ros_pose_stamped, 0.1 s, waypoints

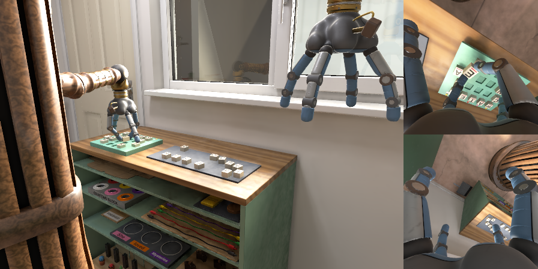R 415 -417 320, 0 0 -100, 0 100 0, 195, tips 0 -110 179, 109 0 179, 0 109 179, -109 0 179. L 406 495 78, 1 -1 -100, -100 9 -1, 29, tips 0 24 179, 136 0 166, 0 -24 179, -135 0 165. Base. Camera -180 -648 419, 66 70 -26, 73 -69 -1
right_pose: {position: {x: 0.4155, y: -0.4171, z: 0.3196}, orientation: {x: 0.000, y: -1.000, z: -0.001, w: 0.001}}
right_gripper: {position: 0.1954}
right_thumb: {thumb_x: 0.0000, thumb_y: -0.1096, thumb_z: 0.1789}
right_index: {index_x: 0.1094, index_y: 0.0000, index_z: 0.1790}
right_middle: {middle_x: 0.0000, middle_y: 0.1094, middle_z: 0.1790}
right_ring: {ring_x: -0.1094, ring_y: 0.0000, ring_z: 0.1790}
left_pose: {position: {x: 0.4055, y: 0.4954, z: 0.0779}, orientation: {x: 0.673, y: -0.739, z: 0.007, w: 0.002}}
left_gripper: {position: 0.0288}
left_thumb: {thumb_x: 0.0000, thumb_y: 0.0242, thumb_z: 0.1786}
left_index: {index_x: 0.1359, index_y: 0.0000, index_z: 0.1657}
left_middle: {middle_x: 0.0000, middle_y: -0.0242, middle_z: 0.1786}
left_ring: {ring_x: -0.1355, ring_y: 0.0000, ring_z: 0.1655}
base: {forward: 0.0000, left: 0.0000, turn_left: 0.000}

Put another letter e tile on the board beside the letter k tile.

right_pose: {position: {x: 0.4157, y: -0.4174, z: 0.3194}, orientation: {x: 0.000, y: -1.000, z: 0.000, w: 0.001}}
left_pose: {position: {x: 0.3863, y: 0.5489, z: 0.0713}, orientation: {x: 0.755, y: -0.656, z: 0.002, w: 0.001}}
left_gripper: {position: 0.0138}
left_thumb: {thumb_x: 0.0000, thumb_y: 0.0220, thumb_z: 0.1775}
left_index: {index_x: 0.1358, index_y: 0.0000, index_z: 0.1658}
left_middle: {middle_x: 0.0000, middle_y: -0.0209, middle_z: 0.1767}
left_ring: {ring_x: -0.1362, ring_y: 0.0000, ring_z: 0.1656}
base: {forward: 0.0003, left: 0.0000, turn_left: 0.000}
